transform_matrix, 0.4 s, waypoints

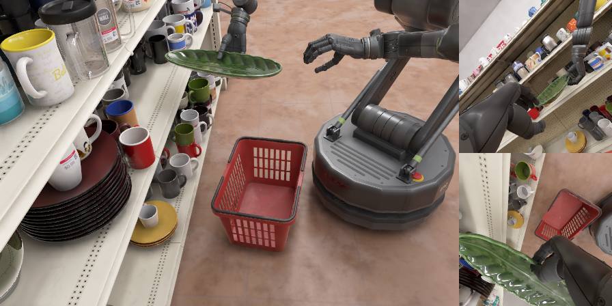R 463 -381 663, 91 41 -9, -9 -4 -100, 0, tips 15 46 122, 18 59 125, 5 60 125, -13 60 121, -28 55 108. L 341 -87 697, 56 -49 -67, -44 51 -74, 34, tips 15 -22 124, 21 -71 126, 4 -71 126, -12 -72 122, -28 -74 109. Camera 1135 574 1231, -44 -63 -64, -77 63 -8
right matrix: 0.411 -0.085 0.908 0.463 -0.912 -0.037 0.409 -0.381 -0.001 -0.996 -0.093 0.663; gripper: 0.000; thumb: 0.015 0.046 0.122; index: 0.018 0.059 0.125; middle: 0.005 0.060 0.125; ring: -0.013 0.060 0.121; little: -0.028 0.055 0.108
left matrix: -0.705 -0.442 0.555 0.341 -0.707 0.506 -0.495 -0.087 -0.062 -0.741 -0.669 0.697; gripper: 0.034; thumb: 0.015 -0.022 0.124; index: 0.021 -0.071 0.126; middle: 0.004 -0.071 0.126; ring: -0.012 -0.072 0.122; little: -0.028 -0.074 0.109

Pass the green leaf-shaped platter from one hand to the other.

right matrix: 0.666 -0.069 0.743 0.447 -0.746 -0.047 0.664 -0.354 -0.011 -0.997 -0.083 0.671; thumb: 0.020 0.077 0.103; index: 0.020 0.036 0.114; middle: 0.005 0.048 0.120; ring: -0.012 0.054 0.120; little: -0.027 0.054 0.108
left matrix: -0.719 -0.255 0.647 0.299 -0.691 0.365 -0.624 -0.109 -0.077 -0.895 -0.439 0.692; index: 0.021 -0.071 0.125; little: -0.027 -0.074 0.109
